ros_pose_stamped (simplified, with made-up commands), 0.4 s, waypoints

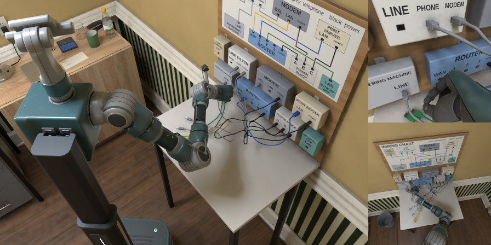R 522 -493 115, 63 4 -77, 5 -100 0, 0, tips 14 42 124, 17 53 125, 6 43 67, -10 41 60, -21 41 54. Base. Camera -626 -485 1248, 64 11 -76, 8 -99 -8
pose: {position: {x: 0.5225, y: -0.4931, z: 0.1147}, orientation: {x: -0.941, y: -0.025, z: -0.336, w: 0.011}}
gripper: {position: 0.0000}
thumb: {thumb_x: 0.0141, thumb_y: 0.0419, thumb_z: 0.1238}
index: {index_x: 0.0173, index_y: 0.0533, index_z: 0.1253}
middle: {middle_x: 0.0065, middle_y: 0.0435, middle_z: 0.0673}
ring: {ring_x: -0.0099, ring_y: 0.0411, ring_z: 0.0598}
little: {little_x: -0.0213, little_y: 0.0407, little_z: 0.0540}
base: {forward: 0.0000, left: 0.0000, turn_left: 0.000}

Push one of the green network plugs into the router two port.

pose: {position: {x: 0.5373, y: -0.5065, z: 0.0534}, orientation: {x: -0.942, y: -0.062, z: -0.329, w: 0.017}}
thumb: {thumb_x: 0.0149, thumb_y: 0.0449, thumb_z: 0.1228}
index: {index_x: 0.0176, index_y: 0.0502, index_z: 0.1242}
middle: {middle_x: 0.0065, middle_y: 0.0435, middle_z: 0.0683}
ring: {ring_x: -0.0100, ring_y: 0.0412, ring_z: 0.0592}
little: {little_x: -0.0207, little_y: 0.0408, little_z: 0.0540}
base: {forward: 0.0001, left: -0.0001, turn_left: 0.000}
